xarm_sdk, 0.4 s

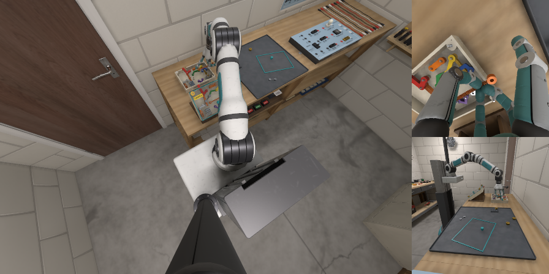R 715 -306 70, 7 -2 -100, -100 0 -7, 4, tips 0 -9 132, 89 -29 145, 6 8 133, -7 8 132, -95 -31 143. Base. Camera -9 159 825, 31 -19 -93, -51 -86 0
arm.set_servo_cartesian([714.7, -306.0, 70.1, -176.0, -1.1, -90.1])
arm.set_gripper_position(23)
arm.move_thumb(0.0, -9.4, 131.9)
arm.move_index(89.0, -28.6, 144.9)
arm.move_middle(6.0, 8.1, 132.9)
arm.move_ring(-6.7, 8.5, 132.5)
arm.move_little(-95.5, -30.8, 142.9)
base.move(0.0, 0.0, 0.0)

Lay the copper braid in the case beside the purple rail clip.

arm.set_servo_cartesian([715.0, -306.0, 70.0, -176.0, -0.9, -90.1])
arm.set_gripper_position(1)
arm.move_thumb(0.0, -3.9, 128.3)
arm.move_index(89.4, -28.7, 144.8)
arm.move_middle(1.2, 2.2, 127.8)
arm.move_ring(-0.7, 0.6, 124.5)
arm.move_little(-100.0, -32.2, 139.6)
base.move(-0.1, 43.7, 0.0)
